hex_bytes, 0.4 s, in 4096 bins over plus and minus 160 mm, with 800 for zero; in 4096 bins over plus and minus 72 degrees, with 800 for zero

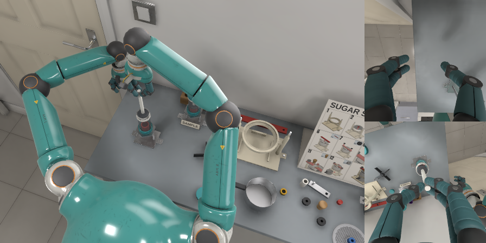R -129 815 607, -8 100 5, -86 -9 51, 0, tips 0 -9 145, 12 7 146, -12 9 147. L -222 1046 783, 0 100 0, 94 0 -35, 64, tips 0 41 145, 12 -40 146, -12 -40 147. Base. Camera 1977, 1 86 52, 100 -1 0

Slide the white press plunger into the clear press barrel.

80A7A6A527DF7F37FFFFF8008008008008008008008008008008008008008008007D5800800800800800800800800800800800800
